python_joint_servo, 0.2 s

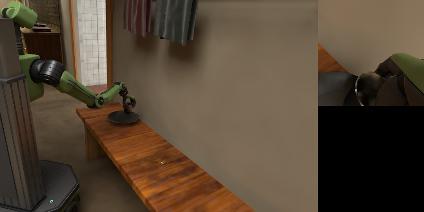R joints 42 18 58 -67 24, 682 -369 103, 0 2 -100, 85 -53 -1, 54, tips 15 14 124, 21 83 126, 4 83 125, -12 78 122. Torso joints 403. Camera -913 -887 796, 92 15 -37, 19 -98 7
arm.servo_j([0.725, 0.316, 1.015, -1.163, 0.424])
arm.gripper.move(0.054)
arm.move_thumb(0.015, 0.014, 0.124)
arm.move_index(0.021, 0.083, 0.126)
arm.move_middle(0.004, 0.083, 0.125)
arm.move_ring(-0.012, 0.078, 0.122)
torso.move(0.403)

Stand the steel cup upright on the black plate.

arm.servo_j([0.721, 0.311, 0.960, -1.102, 0.420])
arm.gripper.move(0.040)
arm.move_thumb(0.016, 0.033, 0.121)
arm.move_index(0.020, 0.069, 0.124)
arm.move_middle(0.004, 0.076, 0.124)
